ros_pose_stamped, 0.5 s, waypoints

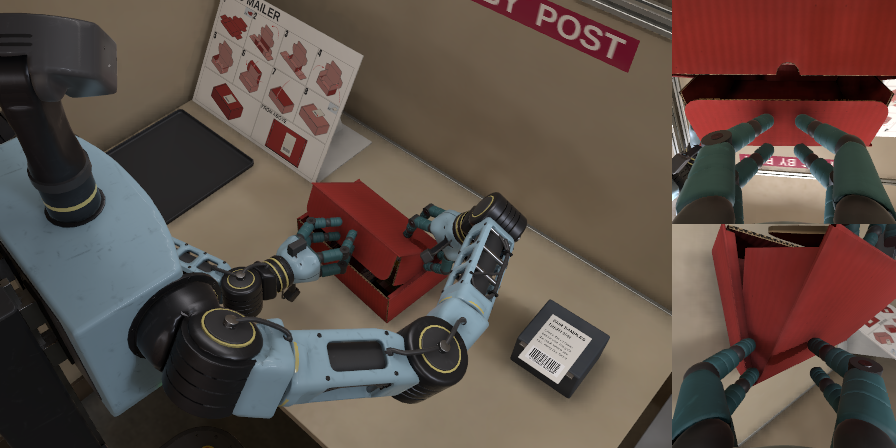R 578 -105 913, 0 60 -80, 0 80 60, 53, tips 19 -37 131, 19 32 131, -19 38 132, -19 -37 131. L 458 -9 941, 99 0 -12, 0 100 0, 21, tips 18 19 131, 19 -18 131, -19 -19 131, -19 19 131. Base. Camera -88 -618 1919, 43 49 -76, 75 -66 0
right_pose: {position: {x: 0.5778, y: -0.1053, z: 0.9134}, orientation: {x: 0.000, y: -0.949, z: -0.316, w: 0.002}}
right_gripper: {position: 0.0532}
right_thumb: {thumb_x: 0.0186, thumb_y: -0.0371, thumb_z: 0.1313}
right_index: {index_x: 0.0186, index_y: 0.0323, index_z: 0.1310}
right_middle: {middle_x: -0.0186, middle_y: 0.0376, middle_z: 0.1315}
right_ring: {ring_x: -0.0186, ring_y: -0.0368, ring_z: 0.1314}
left_pose: {position: {x: 0.4576, y: -0.0089, z: 0.9412}, orientation: {x: 0.000, y: 0.750, z: 0.001, w: 0.662}}
left_gripper: {position: 0.0213}
left_thumb: {thumb_x: 0.0185, thumb_y: 0.0191, thumb_z: 0.1310}
left_index: {index_x: 0.0186, index_y: -0.0184, index_z: 0.1310}
left_middle: {middle_x: -0.0186, middle_y: -0.0190, middle_z: 0.1311}
left_ring: {ring_x: -0.0186, ring_y: 0.0192, ring_z: 0.1308}
base: {forward: 0.0000, left: 0.0000, turn_left: 0.000}

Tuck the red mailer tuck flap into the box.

right_pose: {position: {x: 0.5794, y: -0.1022, z: 0.9006}, orientation: {x: -0.002, y: -0.976, z: -0.216, w: 0.001}}
right_gripper: {position: 0.0630}
right_thumb: {thumb_x: 0.0178, thumb_y: -0.0427, thumb_z: 0.1314}
right_index: {index_x: 0.0186, index_y: 0.0364, index_z: 0.1312}
right_middle: {middle_x: -0.0186, middle_y: 0.0380, middle_z: 0.1315}
right_ring: {ring_x: -0.0186, ring_y: -0.0448, ring_z: 0.1314}
left_pose: {position: {x: 0.4648, y: -0.0089, z: 0.9145}, orientation: {x: 0.003, y: 0.687, z: -0.002, w: 0.726}}
left_gripper: {position: 0.0218}
left_thumb: {thumb_x: 0.0185, thumb_y: 0.0186, thumb_z: 0.1311}
left_index: {index_x: 0.0186, index_y: -0.0200, index_z: 0.1315}
left_middle: {middle_x: -0.0186, middle_y: -0.0197, middle_z: 0.1311}
left_ring: {ring_x: -0.0186, ring_y: 0.0193, ring_z: 0.1307}
base: {forward: 0.0001, left: 0.0000, turn_left: 0.000}
